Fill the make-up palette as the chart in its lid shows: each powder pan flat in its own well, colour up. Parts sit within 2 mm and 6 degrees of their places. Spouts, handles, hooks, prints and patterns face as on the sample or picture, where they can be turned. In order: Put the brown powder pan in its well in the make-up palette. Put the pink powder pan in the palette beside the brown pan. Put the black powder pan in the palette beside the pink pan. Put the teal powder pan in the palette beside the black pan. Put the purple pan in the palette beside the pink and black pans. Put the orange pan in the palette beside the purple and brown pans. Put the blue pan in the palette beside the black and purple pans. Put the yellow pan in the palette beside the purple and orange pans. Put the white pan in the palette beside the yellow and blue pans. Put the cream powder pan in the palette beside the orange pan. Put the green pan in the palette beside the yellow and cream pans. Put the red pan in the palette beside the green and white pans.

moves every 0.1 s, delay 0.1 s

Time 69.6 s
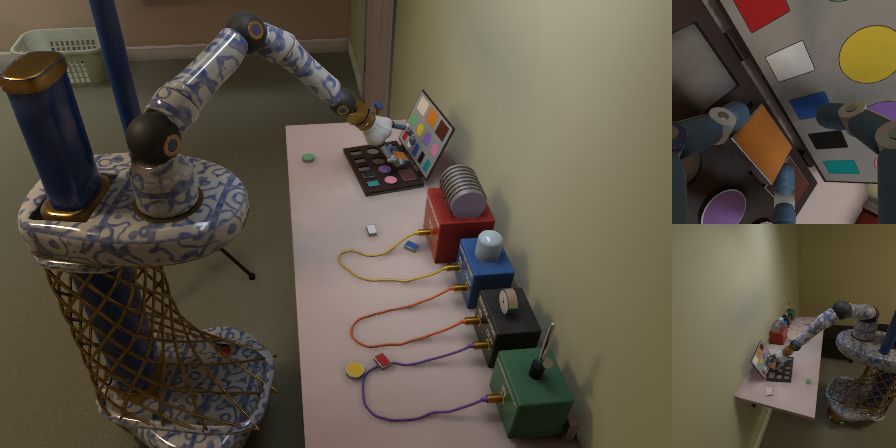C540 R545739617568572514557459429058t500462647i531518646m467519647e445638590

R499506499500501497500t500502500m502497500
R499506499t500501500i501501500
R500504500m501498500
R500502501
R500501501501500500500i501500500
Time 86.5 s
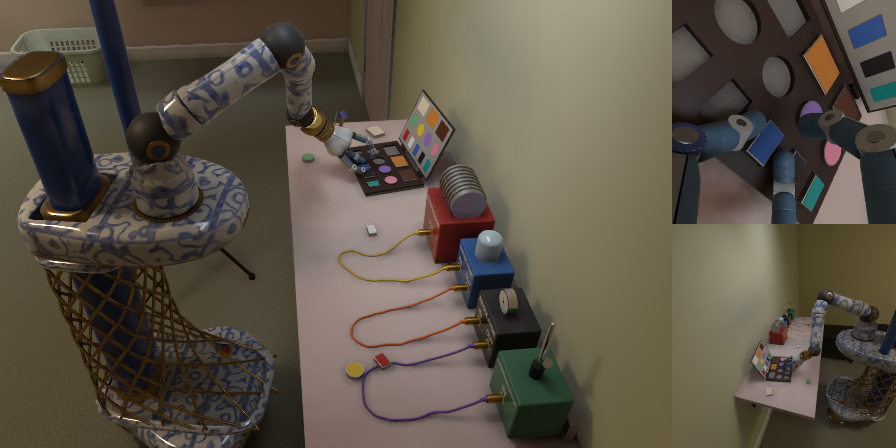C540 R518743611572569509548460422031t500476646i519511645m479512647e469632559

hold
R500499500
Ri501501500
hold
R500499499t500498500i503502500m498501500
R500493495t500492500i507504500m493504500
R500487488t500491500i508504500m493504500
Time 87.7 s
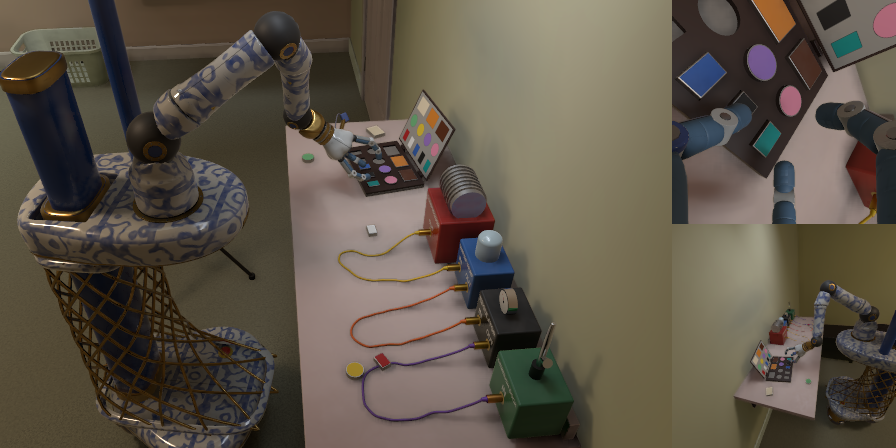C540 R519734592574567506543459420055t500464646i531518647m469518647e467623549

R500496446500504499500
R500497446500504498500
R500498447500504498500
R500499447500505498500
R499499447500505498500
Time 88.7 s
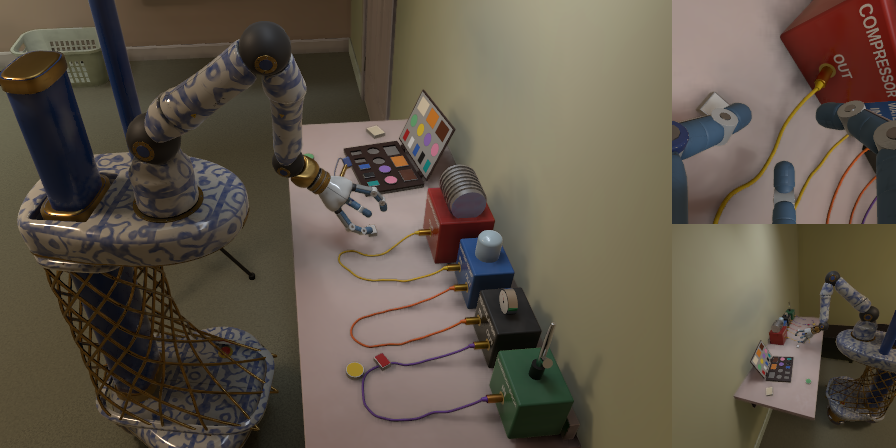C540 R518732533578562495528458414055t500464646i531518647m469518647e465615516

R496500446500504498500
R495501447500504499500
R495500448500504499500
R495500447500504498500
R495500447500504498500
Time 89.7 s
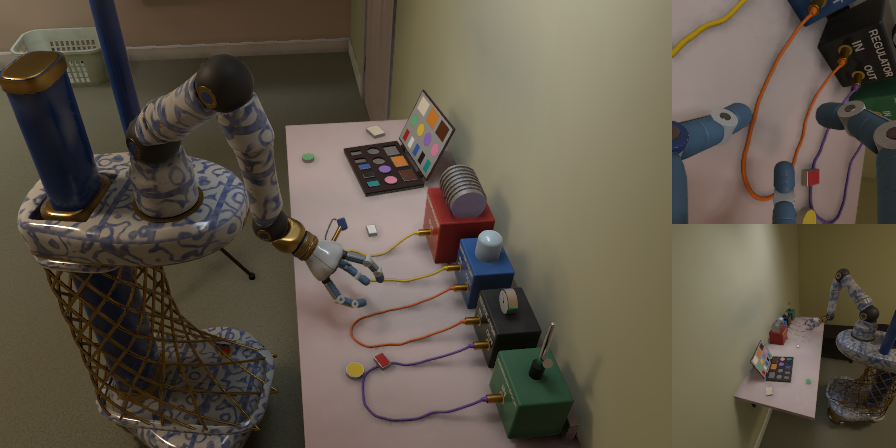C540 R513733475580558484513458410055t500464646i531518647m469518647e451616483

R492503447500504499500
R491504448500504499500
R491506449500504498500
R492509453500504498500
R493512460500503499500
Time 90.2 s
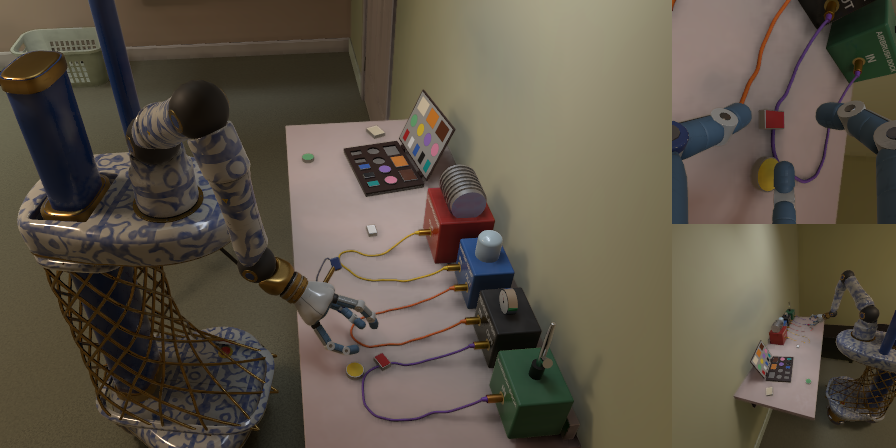C540 R509736446581555479505458409055t500464646i531518647m469518647e442621469

R495514472500502499500
R497514484500502499500
R499508494
hold
hold
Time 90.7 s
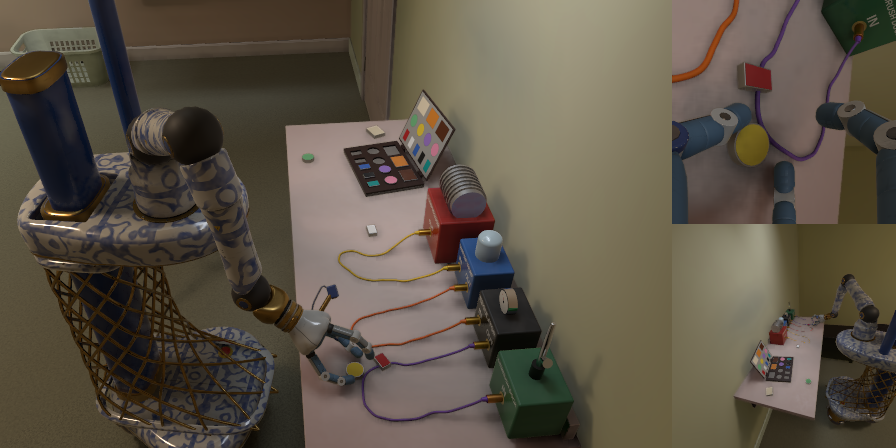C540 R508741435581554476501458409055t500464646i531518647m469518647e440628462

R499504501
R499507501500500501500
R500508500
R500507500t500503500i497499500m503498500
R500506501t500502500i496498499m504498499
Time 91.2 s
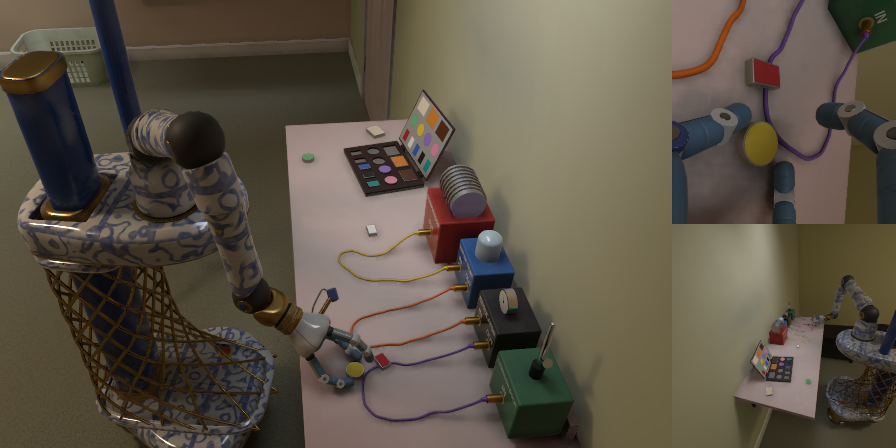C540 R507744435580555476502458409055t500464646i531518647m469518647e441630461

R500504500t500504499i494497498m506496498
R500502500t500503500i497498500m504498500
Rt500504501i497498501m503498501
R500501500t500503501i498499501
Rt500501500m502499500
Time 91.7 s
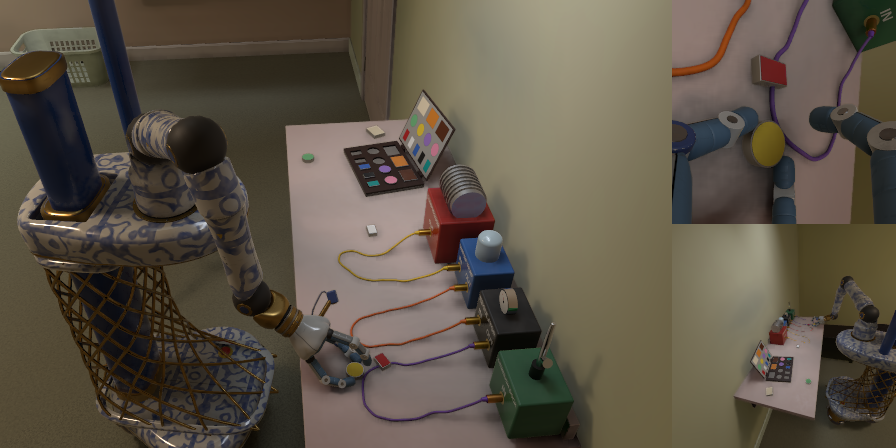C540 R507746436580555476502458409043t500470646i526515647m475515647e441632460

Rt500504499i494497498m507496498
hold
Rt500504499i495497498
Rt500504499m504495498
R501499501t500503500i500500501m502496499
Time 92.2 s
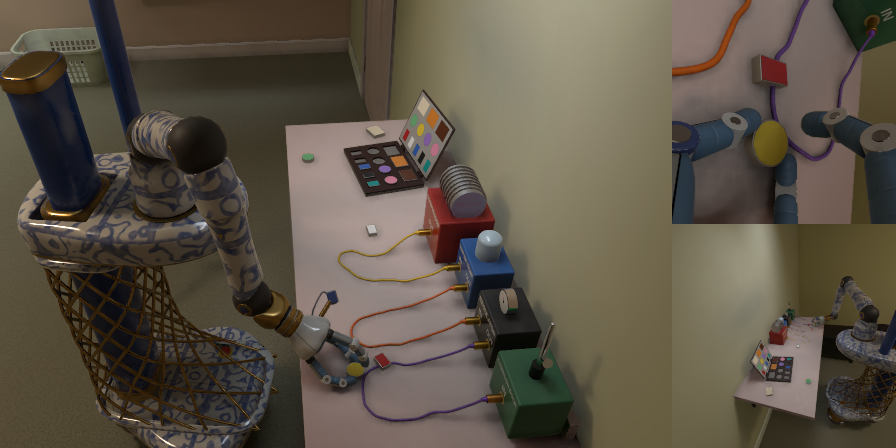C540 R507746436580555476502458409036t500472646i520512645m478515647e441632460

R503493505t500502500i502501501m501496499
R507487511500499500500m500496499
R513484523500498501500t500501499
R519485536500497502500i502501500m500498499
R523488544500496502500m501498500
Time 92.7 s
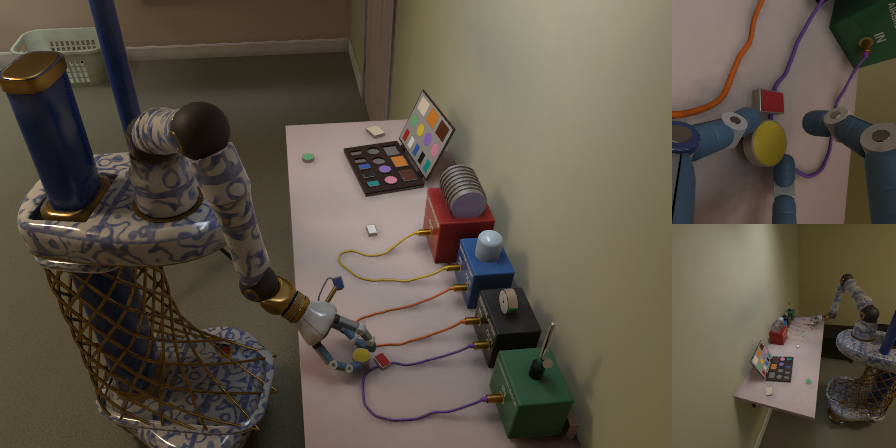C540 R511741443580556478504458409038t500471647i521512646m476514646e443627464

R525490547500495502500
R524492548500496502500t500504499i498499500m504497499
R522494549500496502500
R521495550500495502500m505496498
R520496551500495502500i498499499
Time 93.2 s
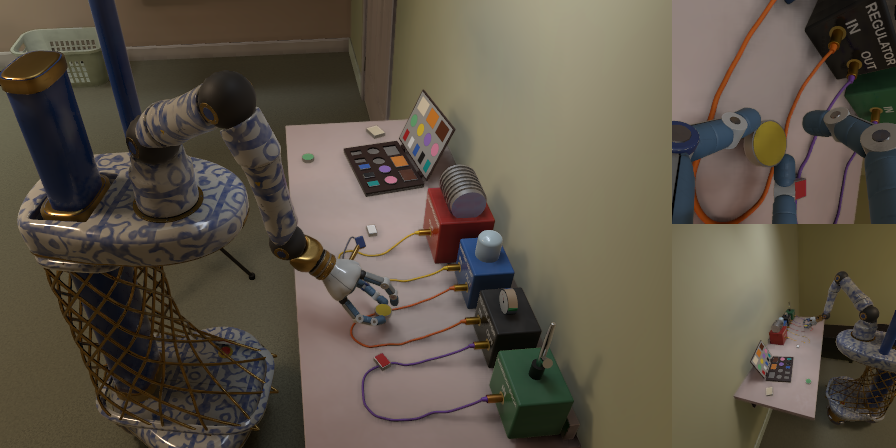C540 R524736470579559484513458410037t500472646i521512646m477514647e452621478

R519496550500496502500m503496499
R517496552500495502500t500502499i501500500m502496499
R515497553500495503500t500502500i502501501m501497500
R515497552500495503500t500501500
R514497552500496502500i502501501
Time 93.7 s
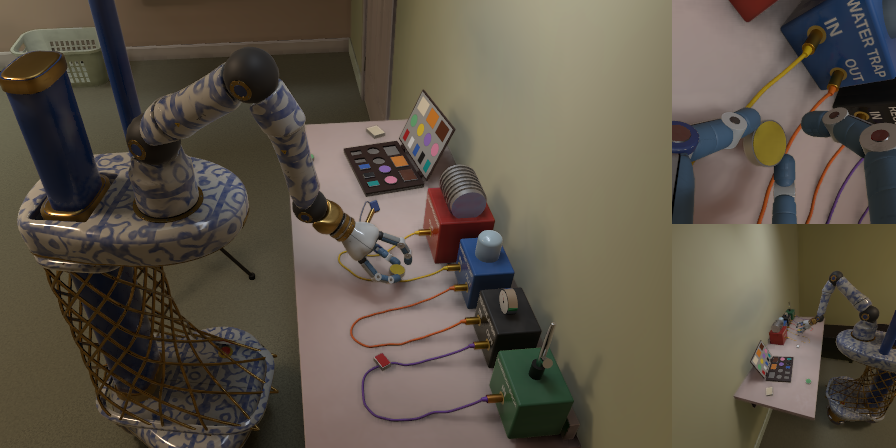C540 R533735498578563491523459412037t500471647i521512645m476514647e461618494

R511498552500496502500m501498499
R510498554500495502500
R509497554500495502500
R507497554500495502500i501501500e505497538
R505498554500495503500e503498538
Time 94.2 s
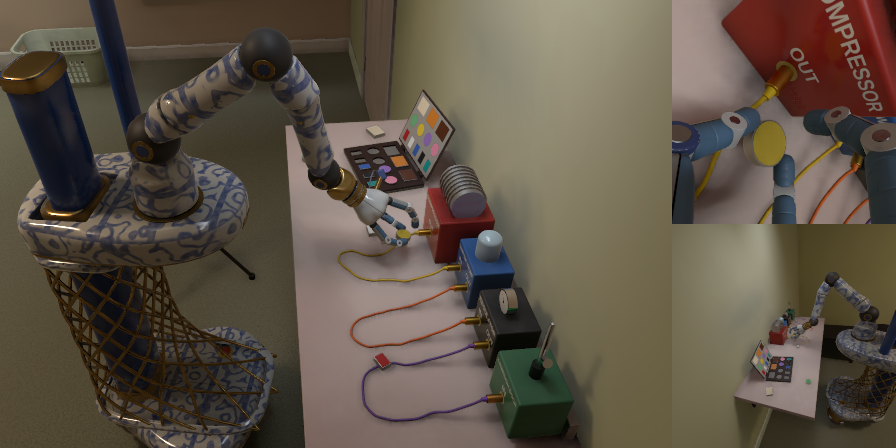C540 R538734527576565498532460414039t500471647i522513646m476514647e466616512

R504498554500496503500e501499535
R503498554500496502500
R502497554500495502500
R500498554500495502500
R498498554500495502500m502498499
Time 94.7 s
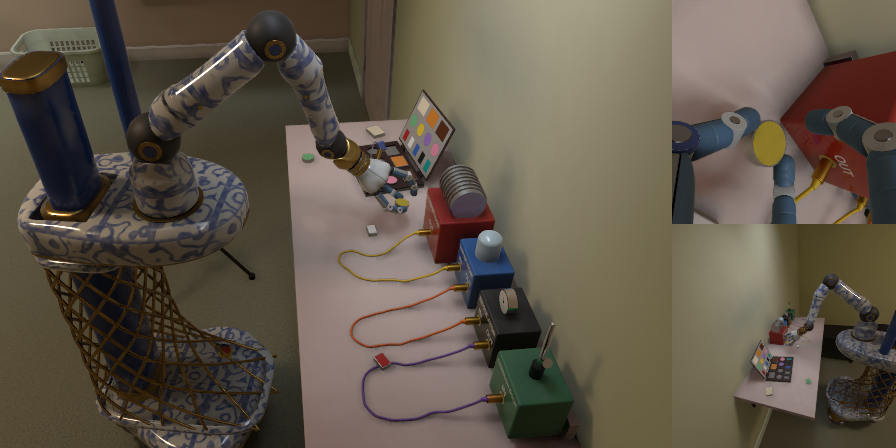C540 R540733557572569504541461418039t500471647i523514646m476514647e466616532

R496499555500495502500i499499500
R495499554500495503500
R494500554500496503500
R493501553500496502500
R491501554500495502500
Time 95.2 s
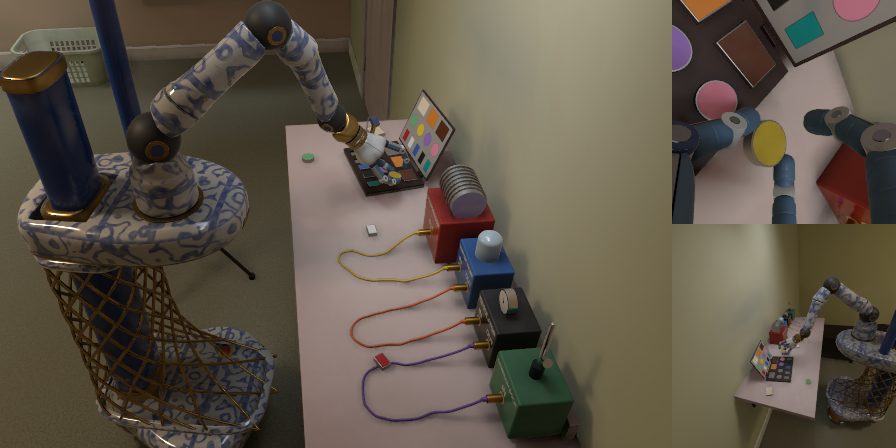C540 R537733587569572509550463422039t500471647i522513646m476514647e463617550

R490502552500495502500i501500500
R489505551500496502500
R490507547500496502500i501501500
R490510542500496502500m501499500
R492512530
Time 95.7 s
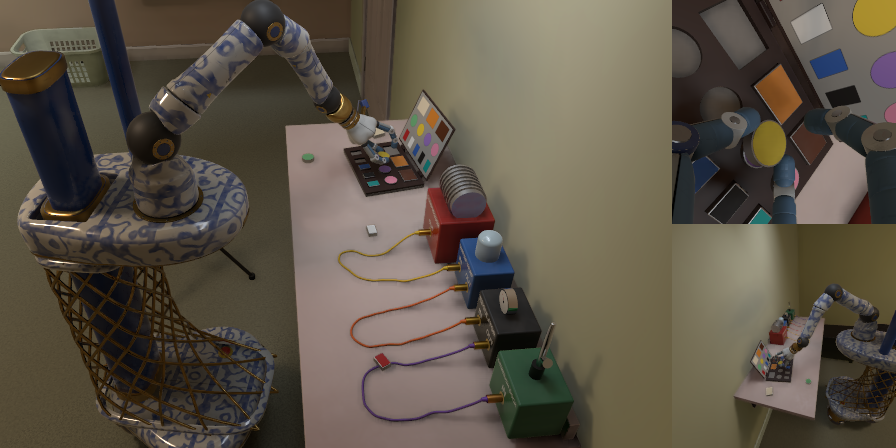C540 R531736614565575514558464426039t500471647i523513646m476514647e458623567

R495513517500499500500m501498500
R498508507500499500500
R499502502
hold
hold
R500503499500500499500
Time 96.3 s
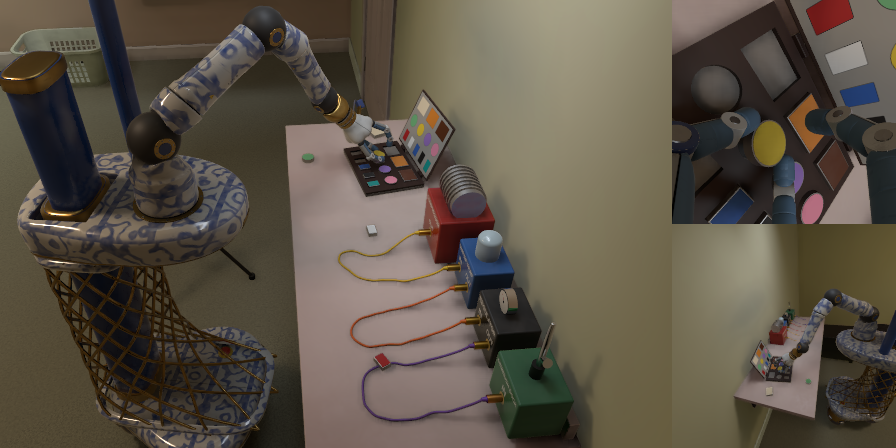C540 R529740621564575515559464428040t500471647i523513646m476514647e458628572

R500505498
R500505499501500499500
R500503499
R501502499
R502501500501500499500
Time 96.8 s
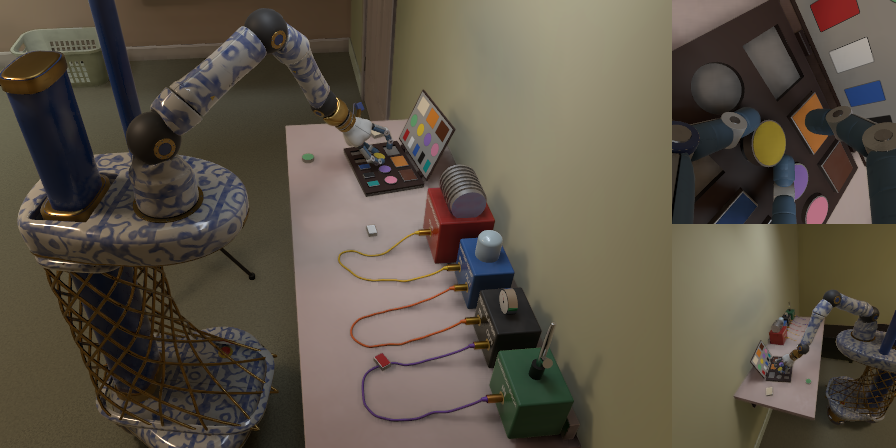C540 R529742621565574516559464427040t500471647i523513646m476514647e459630572

R502500499501500497500
R501500499502500496500t500501499m501499499
R500500500502500497500t500501500m501500500
Rt500499500m499500500
R501499500t500498500i501501500m499501500
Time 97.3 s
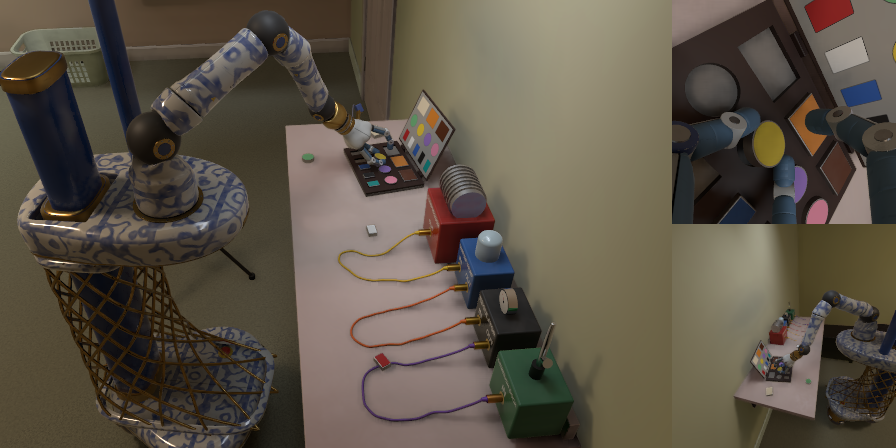C540 R530743621568571518557464426040t500471646i523513646m476514647e460631572

Rt500497500i502501500m498501500
Rt500497500i503502500m497501500
Rt500498500i504502500m497502500
Rm498501500
Rt500499500i503502500m498501499
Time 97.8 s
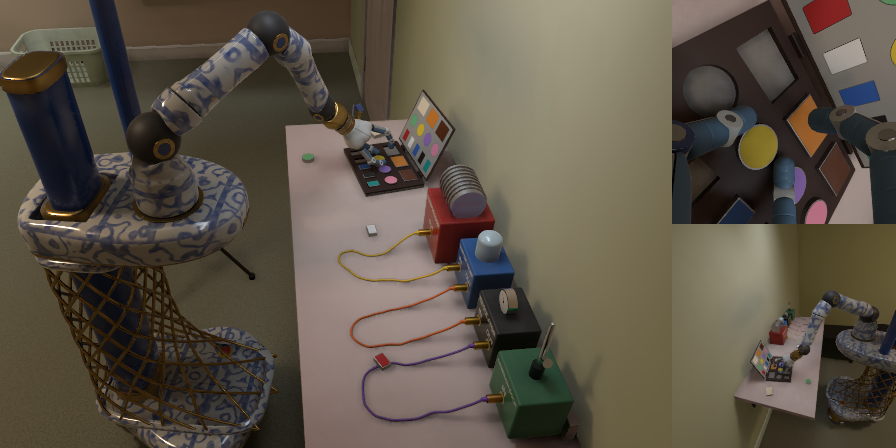C540 R530742621568571518557464426046t500468647i526515646m473516647e460631572

R500498500t500499500i502501500
R500497500
hold
R499499500
hold
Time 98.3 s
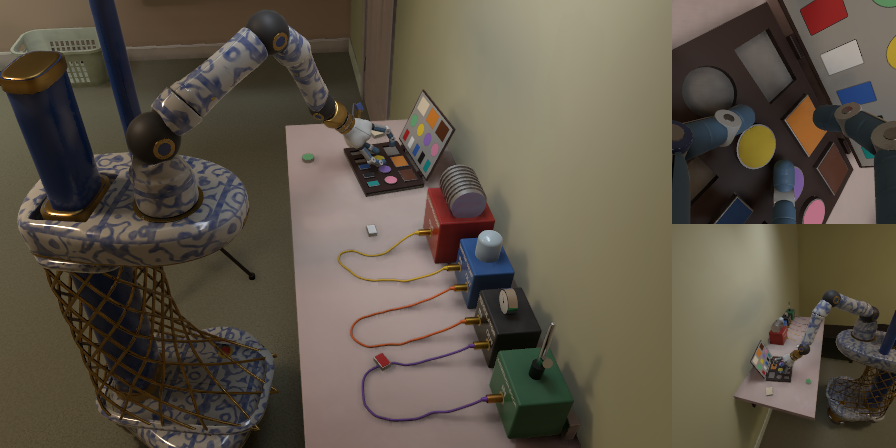C540 R530742621568571518557464426050t500467647i529517646m471517646e460630572

hold
R500493496500502500500t500503500i498499500m502499500
R499485492500505499500t500505500i496498500m504498500
R497484486499510499500t500505500
R496487479499514499500i497498500m504498500
R496491475499516498500t500503499i497498499m503498499
